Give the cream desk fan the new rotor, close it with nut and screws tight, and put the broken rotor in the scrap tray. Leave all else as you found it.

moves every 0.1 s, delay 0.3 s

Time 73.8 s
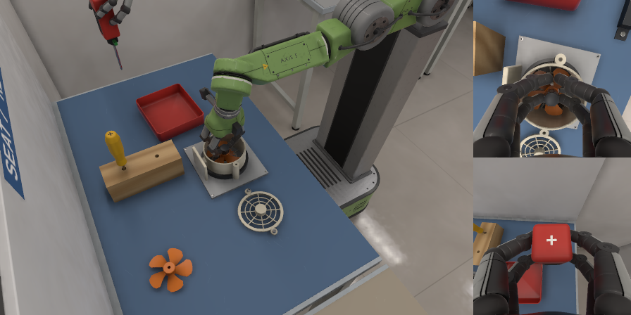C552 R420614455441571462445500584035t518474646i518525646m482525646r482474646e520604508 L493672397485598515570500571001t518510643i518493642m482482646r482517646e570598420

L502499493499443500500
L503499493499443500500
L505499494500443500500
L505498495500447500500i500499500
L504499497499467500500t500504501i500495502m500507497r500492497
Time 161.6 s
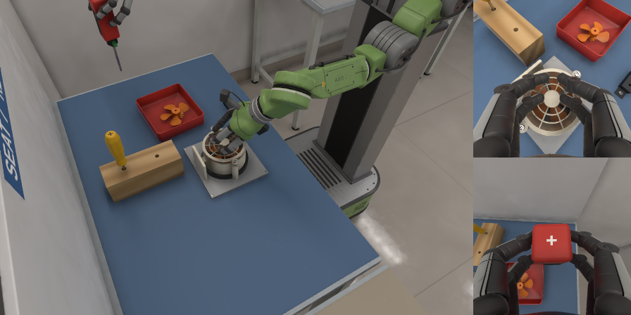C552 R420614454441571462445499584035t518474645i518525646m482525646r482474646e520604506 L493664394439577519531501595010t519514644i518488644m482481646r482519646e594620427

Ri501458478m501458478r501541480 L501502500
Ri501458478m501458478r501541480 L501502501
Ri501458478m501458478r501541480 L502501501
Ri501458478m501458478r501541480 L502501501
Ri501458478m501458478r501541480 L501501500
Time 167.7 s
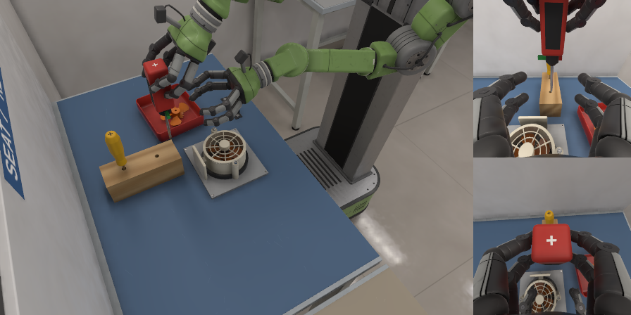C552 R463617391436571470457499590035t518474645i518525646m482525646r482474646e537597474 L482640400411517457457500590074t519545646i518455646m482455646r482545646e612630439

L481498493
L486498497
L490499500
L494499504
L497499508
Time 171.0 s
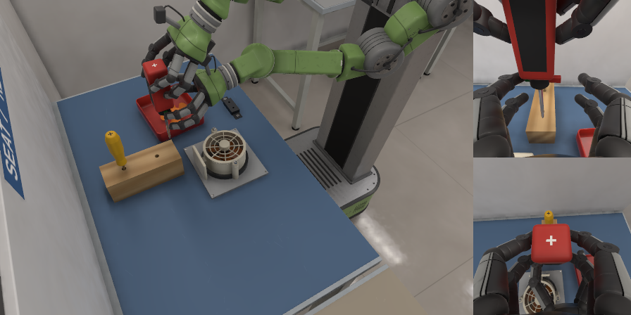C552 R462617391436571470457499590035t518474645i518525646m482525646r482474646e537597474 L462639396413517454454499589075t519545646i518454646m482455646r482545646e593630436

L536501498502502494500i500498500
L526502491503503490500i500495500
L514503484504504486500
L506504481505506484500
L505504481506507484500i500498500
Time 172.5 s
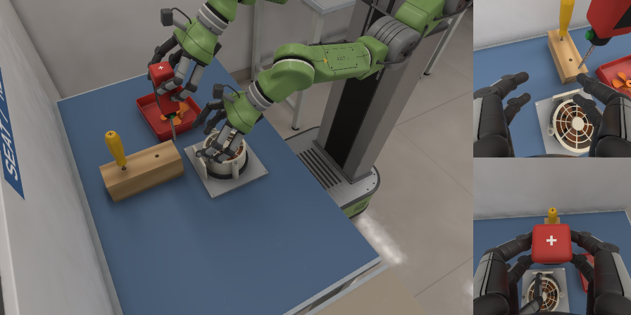C552 R467617389437571470457500590035t518474645i518525646m482525646r482474646e539597474 L487647375430570489485500599067t519542646i518459646m482459646r482541646e594617427

R545503486500498500500 L538511482500517506500i500505500m500505500r500495500
R540505489500494499500 L536511483500516506500t500495500i500505500
R528506497500489499500 L530509486500513505500t500495500i500505500m500505500r500495500
R516505504500486499500 L522506491500509504500t500496500i500505500m500505500r500495500
R509504507500486499500 L512502497500505502500t500495500i500505500m500505500r500495500
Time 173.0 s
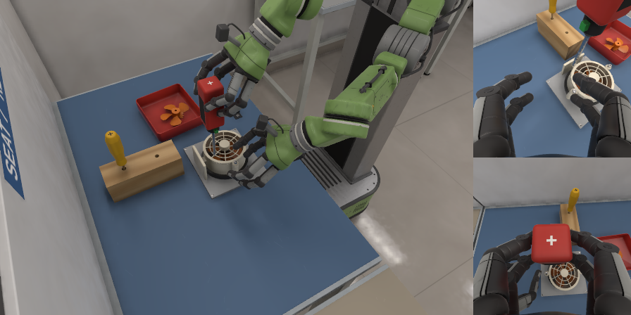C552 R492619379437571469456499590035t518474645i518525646m482525646r482474646e550598470 L508653365426566514517499598056t519536646i518464647m482463646r482537647e598618420

R506502507500489500500 Li500505499m500505499r500495499
R503501505 Lt500499500i500502500m500502500r500498500
R501499502500498500500 Lt500498500i500504500m500504500r500496500
Lt500500501i500499500m500499500r500500501
R501499501 Li500499500m500499500
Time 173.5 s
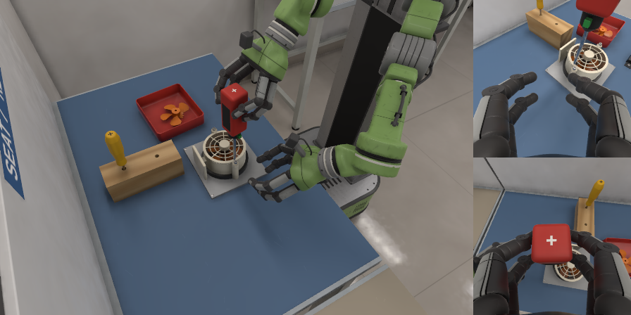C552 R502623379446572456437499578035t518474645i518525646m482525646r482474646e553603478 L518656360425561525532501595043t519529646i518471646m482471646r482530646e599618414

Lt500501500
Lr500501500
R501498503 L500499502
R501499503 L500499502
hold
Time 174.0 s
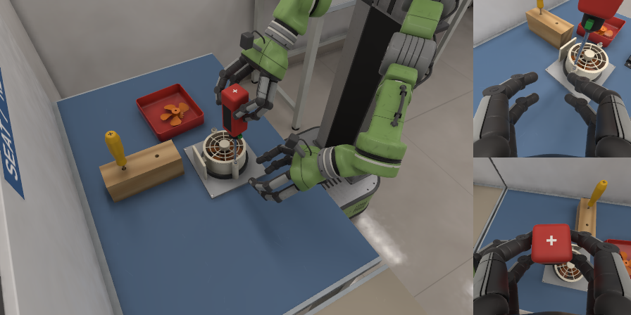C552 R502623379446572455436499576035t518474645i518525646m482525646r482474646e553604478 L518656360425562525532500595042t519529647i518471646m482471646r482528647e599618414

hold
hold
R501500502500498500500
R501501503500497500500
R500502503500498500500
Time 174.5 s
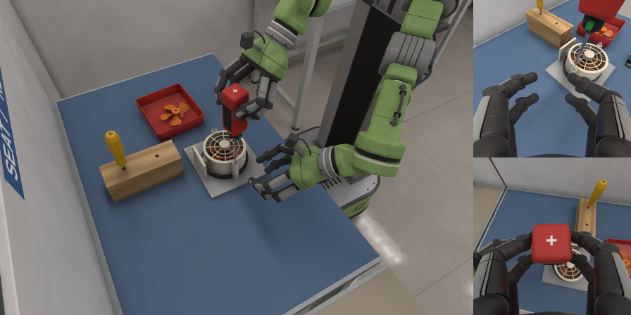C552 R502623379446572455436499576035t518474645i518525646m482525646r482474646e553604478 L518656360425562525532500595042t519529647i518471646m482471646r482529647e599618414

R500503502500499500500
R501503502
R501502502
R501502502
R501504502
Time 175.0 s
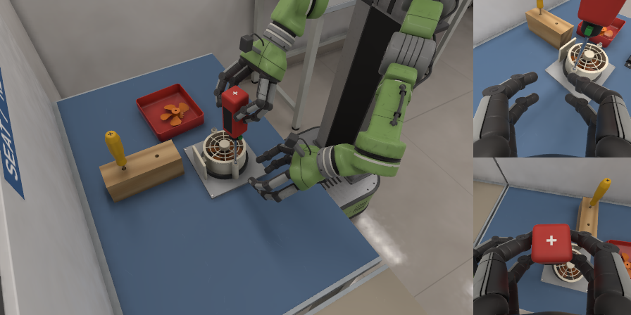C552 R502625379448572454433499574035t518474645i518525646m482525646r482474646e553605479 L518656360425562525532500595042t519529647i518471646m482471646r482529647e599618414

R500504502t500528489i501458478m501458477r501542479
R500505502
R500506502
hold
R500507501
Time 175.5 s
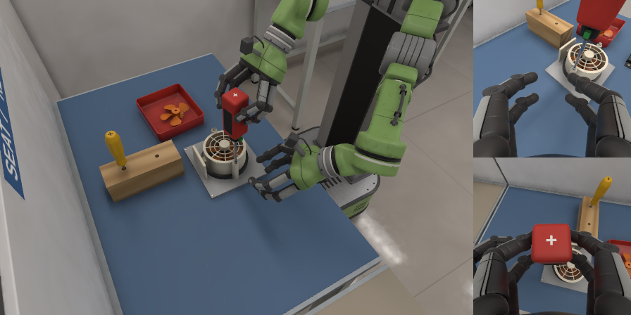C552 R502626379448572454433499574035t518474645i518525646m482525646r482474646e553606480 L518656360425562525532500595042t519529647i518471646m482471646r482529647e599618414

hold
hold
hold
hold
R500507502
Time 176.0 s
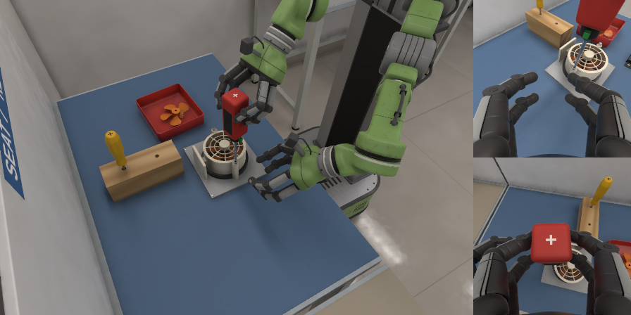C552 R502626379448571453433500574035t518474646i518525646m482525645r482474646e553606480 L518656360425562525532500595042t519529647i518471646m482471646r482529647e599618414

hold
hold
hold
R500507502
hold
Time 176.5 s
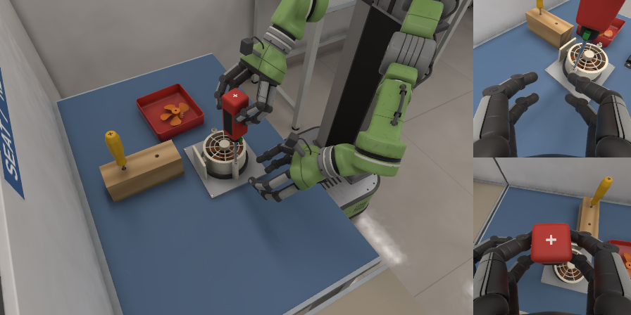C552 R502627379448571453433500574035t518474646i518525646m482525645r482474646e553606480 L518656360425562525532500595042t519529647i518471646m482471646r482529647e599618414

hold
hold
R500507502
hold
hold
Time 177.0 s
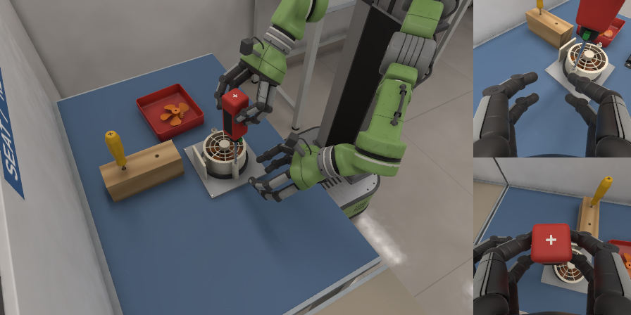C552 R502627379448571453433500574035t518474646i518525646m482525645r482474646e553606480 L518656360425562525532500595042t519529647i518471646m482471646r482529647e599618414

R501507502
hold
R500507502
hold
R500507502
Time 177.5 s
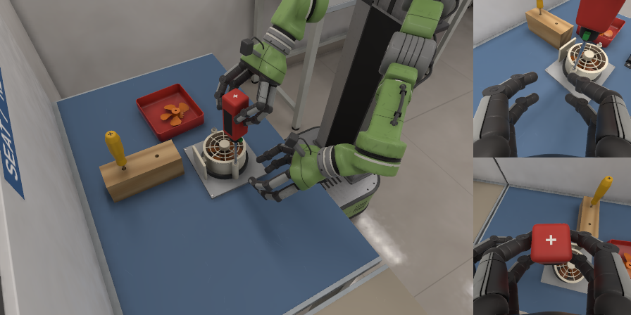C552 R502627379448571453433500574035t518474646i518525645m482525645r482474646e553606480 L518656360425562525532500595042t519529647i518471646m482471646r482529647e599618414

hold
R500507502
hold
R500507502
hold
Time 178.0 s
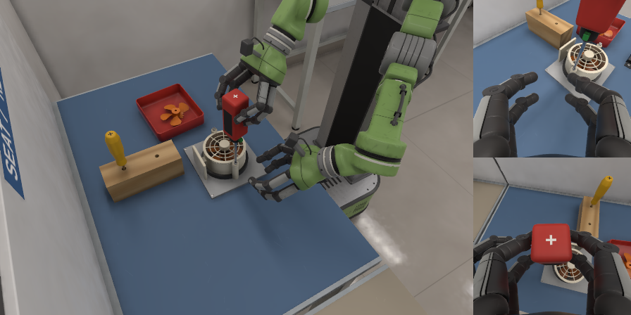C552 R502627379448571453433500574035t518474646i518525645m482525645r482474646e553606480 L518656360425562525532500595042t519529647i518471646m482471646r482529647e599618414

hold
hold
hold
hold
hold
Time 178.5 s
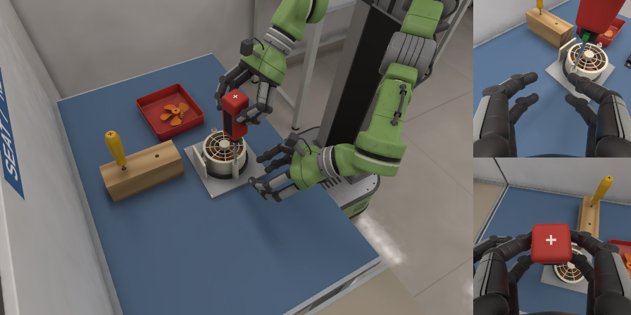C552 R502627379448571453433500574035t518474646i518525645m482525645r482474646e553606480 L518656360425562525532500595042t519529647i518471646m482471646r482529647e599618414

hold
hold
hold
hold
hold
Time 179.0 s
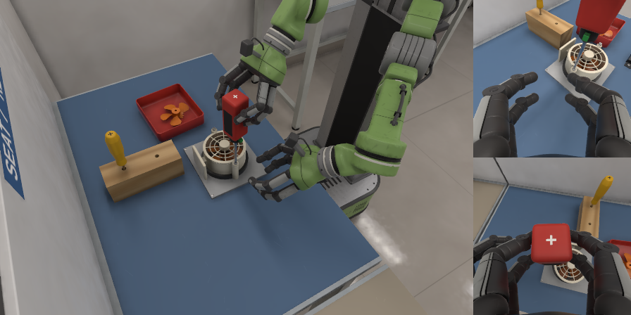C552 R502627379448571453433499574035t518474646i518525646m482525645r482474646e553606480 L518656360425562525532500595042t519529647i518471646m482471646r482529647e599618414

hold
hold
R500503502
R500500502501501499500
R500499502500498499500i501459478m501457477r501540480
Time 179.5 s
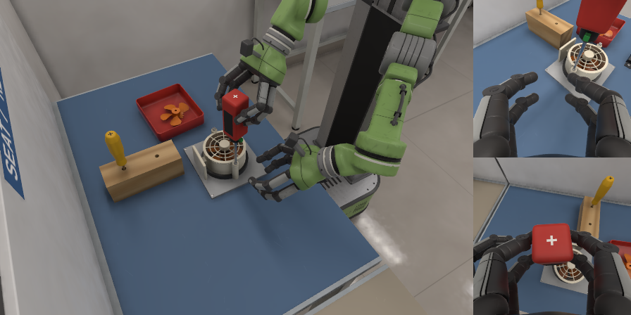C552 R502627379448571453432499574035t518474646i518525646m482526646r482475645e553606480 L518656360425562525532500595042t519529647i518471646m482471646r482529647e599618414

R500499502500495500500
R500499502500493500500
R500498502500493500500
R500497502500495500500
R500496502
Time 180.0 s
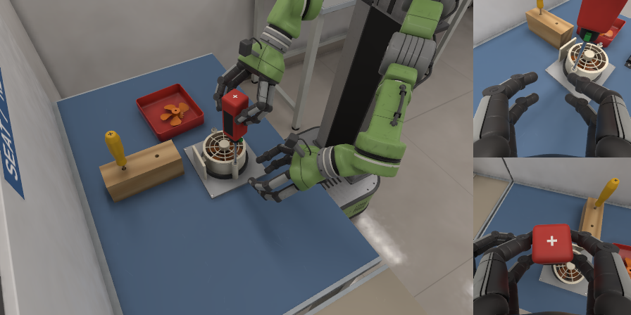C552 R502627379452572450427499568035t518474646i518525646m482526646r482475645e552607481 L518656360425562525532500595042t519529647i518471646m482471646r482529647e599618414

R501493502
R501492502
R501494502
hold
hold
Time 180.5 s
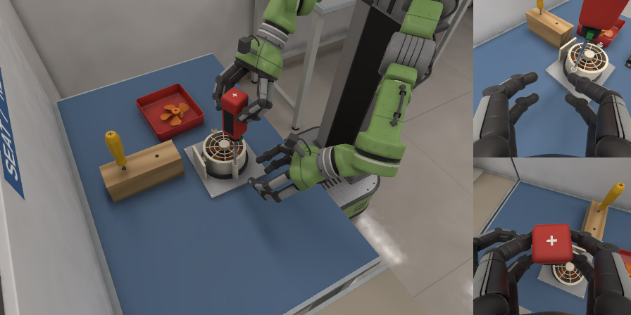C552 R502626379455572447423499564035t518474646i518525646m482526646r482475645e551607483 L518656360425562525532500595042t519529647i518471646m482471646r482529647e599618414

hold
hold
R501498501
hold
R501498501
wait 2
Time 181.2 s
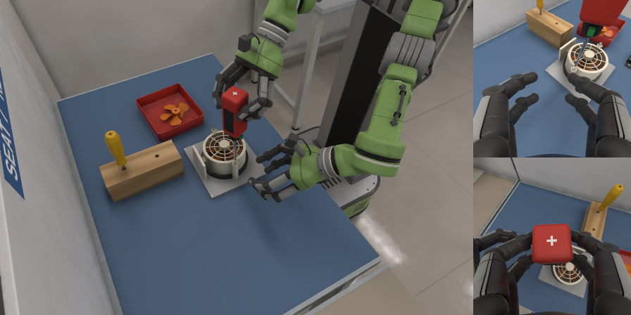C552 R502625379455572447423499564035t518474646i518525646m482526646r482475645e551606482 L518656360425562525532500595042t519529647i518471646m482471646r482529647e599618414

hold
R500491504
R498484508499501500500
R491487520499503500500
R485494533500505500500
R481497540500506500500
R480497542500506500500 L500499503
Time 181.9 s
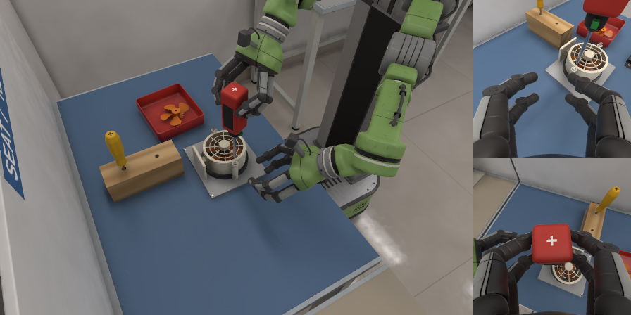C552 R502622380455572447424499565035t518474646i518525646m482526646r482475645e551606483 L518656360425562525532500595042t519529647i518471646m482471646r482529647e599618414

R481498541501506500500 L498499506
R483499537501506500500 L496498510
R488503525500504500500 L495498512
R494506515500502500500 L495498512
R498505507 L495498512
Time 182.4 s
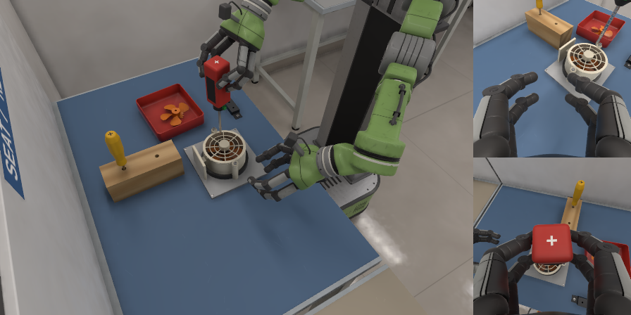C552 R492620400450572452430499572035t518474646i518525646m482526646r482475645e551609494 L517656361425562525532500595042t519529647i518471646m482471646r482529647e599618415

L495498512
R501499501500501500500 L495498513
L495498513
L495498513
L495498512
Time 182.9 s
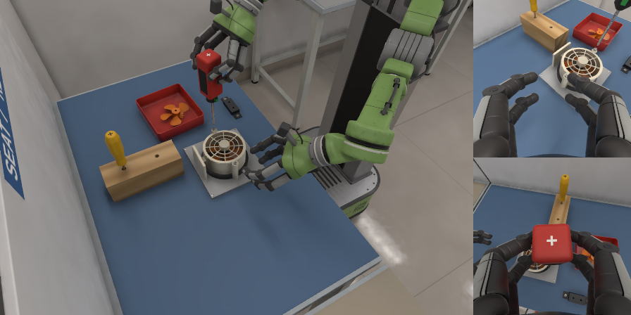C552 R488623407448572454433499574035t518474646i518525646m482526646r482475645e551611499 L514656367425562525532500595042t519529647i518471646m482471646r482529647e599618419

L495498512
L496498511
L498498507
hold
hold
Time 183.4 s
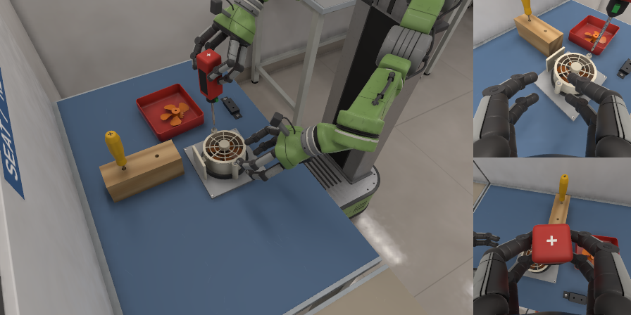C552 R488623407448572454434499575035t518474646i518525646m482526646r482475645e551611499 L511655373425562525532500595042t519529647i518471646m482471646r482529647e600619422

hold
L500499501
hold
R500501502
R500504502500501500500
R501505502
R501503502
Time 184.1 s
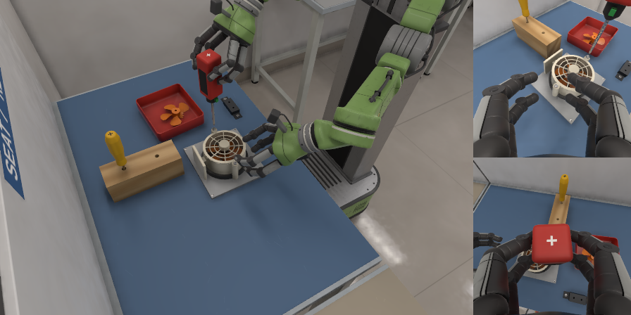C552 R488623407448572454434499575035t518474646i518525646m482526646r482475645e551611499 L510655375425562525532500595042t519529647i518471646m482471646r482529647e600619423

R501502502
R501502502
R501503501
R501503501
R501505502
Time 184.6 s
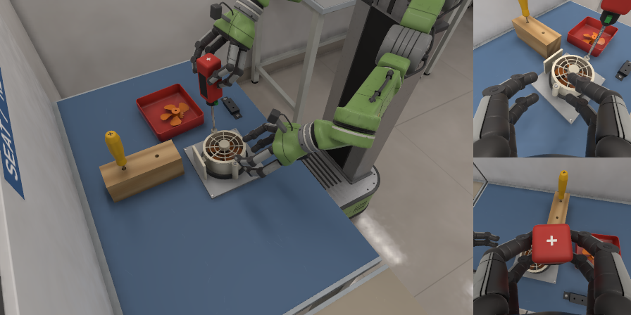C552 R488626407447572455434499576035t518474646i518525646m482526646r482475645e551612499 L510655375425562525532500595042t519529647i518471646m482471646r482529647e600619423

R500506502
R500507502
hold
R500507501
hold
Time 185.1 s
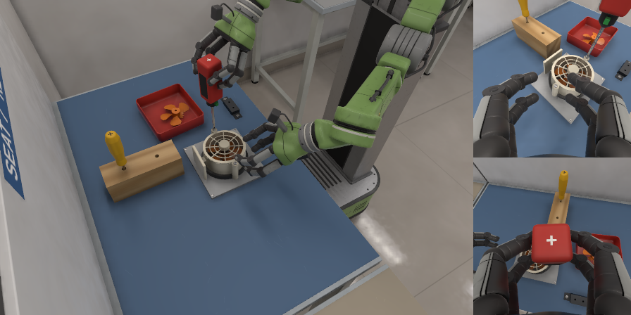C552 R488626407447571454435500576035t518474646i518525645m482525645r482474645e552612500 L510655375425561525532500595042t519529647i518471646m482471646r482529647e600619423

hold
hold
hold
R501507502
hold
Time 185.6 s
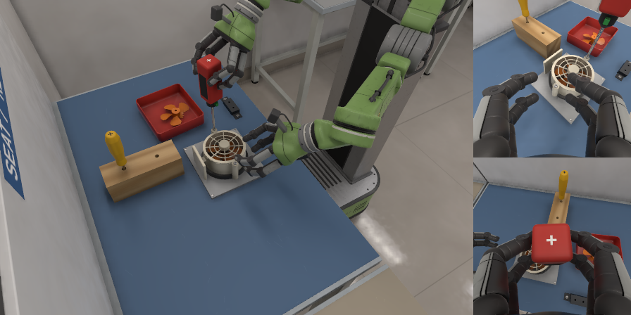C552 R488626407447571454434500576035t518474646i518525645m482526645r482474645e551613500 L510655375425562525532500595042t519529647i518471646m482471646r482529647e600619423

R500508502
hold
hold
hold
hold
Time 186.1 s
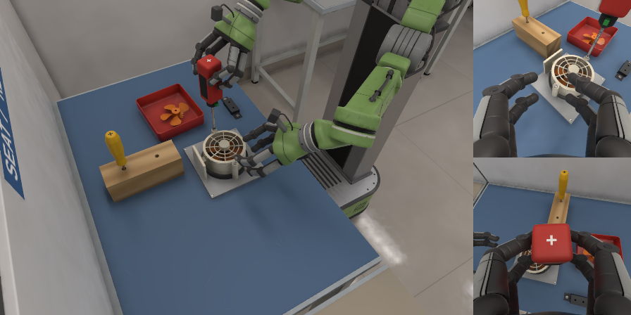C552 R488627407447571454434500576035t518474646i518525645m482525645r482474645e552613500 L510655375425562525532500595042t519529647i518471646m482471646r482529647e600619423

hold
hold
hold
R501508501t500528488m501457477r501541481
hold
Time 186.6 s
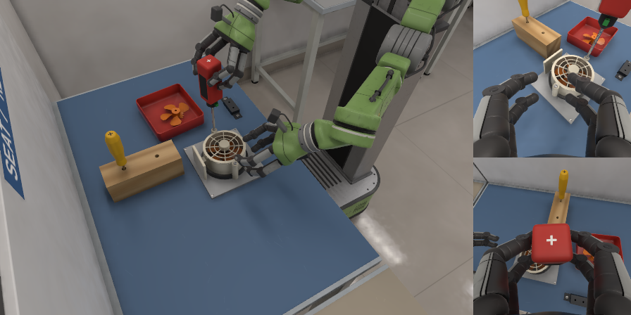C552 R488627407447571454434500576035t518474646i518525645m482525645r482474645e552613500 L510655375425562525532500595042t519529647i518471646m482471646r482529647e600619423

hold
hold
R500508502
hold
hold
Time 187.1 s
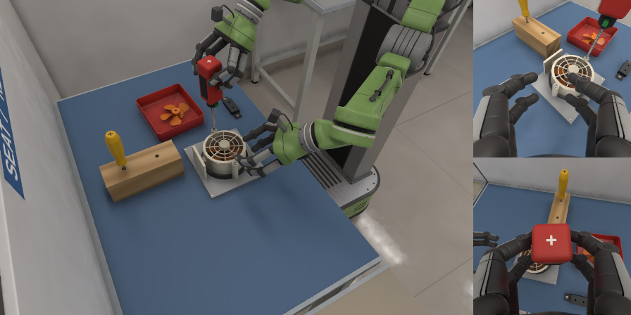C552 R488627407447571454434500576035t519474645i518525645m482525645r482474646e552613500 L510655375425562525532500595042t519529647i518471646m482471646r482529647e600619423

hold
hold
hold
hold
hold
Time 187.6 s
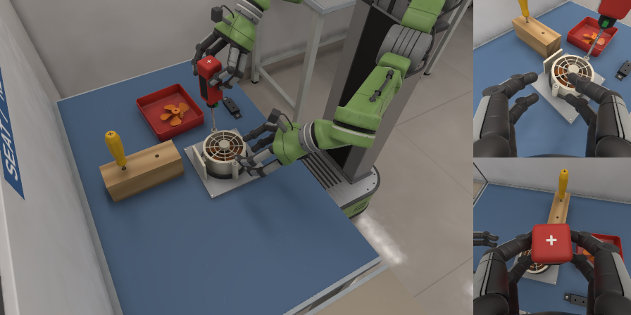C552 R488627407447571454434500576035t519474645i518525645m482525645r482474646e552613500 L510655375425562525532500595042t519529647i518471646m482471646r482529647e600619423

hold
hold
hold
hold
hold
